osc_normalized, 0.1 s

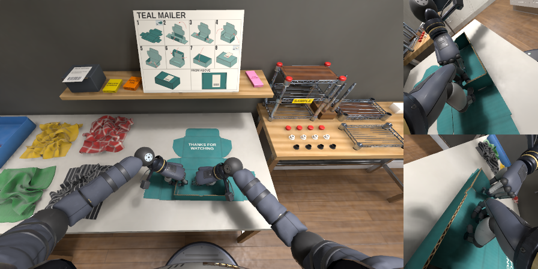R 429 -10 -1, 15 2 -99, -2 100 1, 8, tips 17 31 107, 18 64 108, 6 43 74, -10 40 66, -21 39 59. L 415 107 26, -10 -1 -100, -1 100 -1, 0, tips 17 -39 105, 20 -53 107, 6 -45 62, -10 -42 56, -22 -41 51. Base. Head 0 50. Camera 124 -1 736, 64 0 -77, 0 -100 0

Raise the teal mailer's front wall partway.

[0.000, 0.000, 0.000, 0.000, 0.000, 0.000, 0.62, 0.000, 0.000, 0.000, 0.000, 0.000, 0.000, 0.000, 0.000, 0.000, 0.000, 0.000, 0.000, 0.000, 0.000, 0.000, -0.006, 0.001, 0.025, 0.004, -0.008, 0.000, 1.00, -0.004, 0.022, 0.010, -0.002, -0.022, 0.013, 0.000, 0.000, 0.000, 0.000, 0.000, 0.000, 0.000, 0.000, 0.000, 0.000, 0.000, 0.000, 0.000, 0.000]
